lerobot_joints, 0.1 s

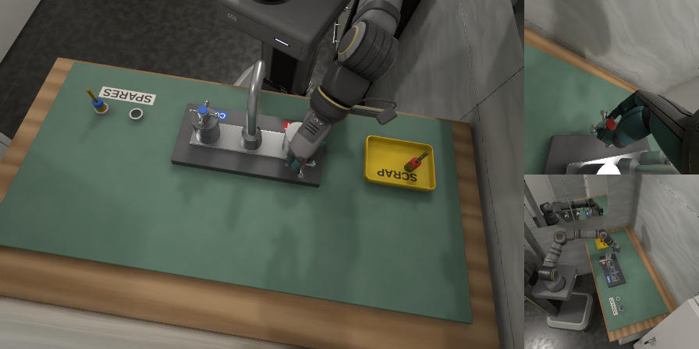R joints 93 -63 106 78 39 50 37, 504 331 116, 0 0 -100, 97 -23 0, 8, tips 13 23 104, 13 52 105, 5 37 55. Torso joints 481. Base. Camera 752 372 616, -35 -16 -92, -53 85 5
{"j1.pos": 92.9, "j2.pos": -63.3, "j3.pos": 105.6, "j4.pos": 78.5, "j5.pos": 39.2, "j6.pos": 49.8, "j7.pos": 37.0, "grip.pos": 10, "thumb_x.pos": 12.8, "thumb_y.pos": 23.3, "thumb_z.pos": 104.5, "index_x.pos": 12.9, "index_y.pos": 51.8, "index_z.pos": 105.2, "middle_x.pos": 5.3, "middle_y.pos": 36.7, "middle_z.pos": 54.6, "t1.pos": 481.4, "forward.pos": 0.0, "left.pos": 0.0, "turn_left.pos": 0.0}

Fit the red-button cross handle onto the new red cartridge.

{"j1.pos": 82.4, "j2.pos": -59.2, "j3.pos": 98.4, "j4.pos": 88.6, "j5.pos": 36.0, "j6.pos": 52.9, "j7.pos": 40.3, "grip.pos": 0, "thumb_x.pos": 14.5, "thumb_y.pos": 37.4, "thumb_z.pos": 100.9, "index_x.pos": 14.9, "index_y.pos": 38.8, "index_z.pos": 100.5, "middle_x.pos": 5.3, "middle_y.pos": 37.8, "middle_z.pos": 52.9, "t1.pos": 481.3, "forward.pos": 0.0, "left.pos": 0.0, "turn_left.pos": 0.0}
